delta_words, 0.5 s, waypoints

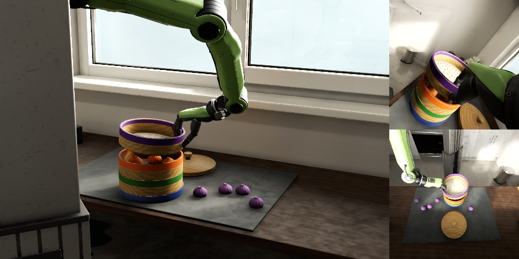R -37 486 1563, -33 94 12, -85 -34 41, 2, tips 15 36 125, 22 52 126, 4 55 125, -13 63 120. Camera 668, 0 28 96, 100 -1 0

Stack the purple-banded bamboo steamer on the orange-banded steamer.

R left 5 down 22 near 1 tipnear 2 cw 2 tipright 6 close 2t504517494i498491497m500496498r500499500
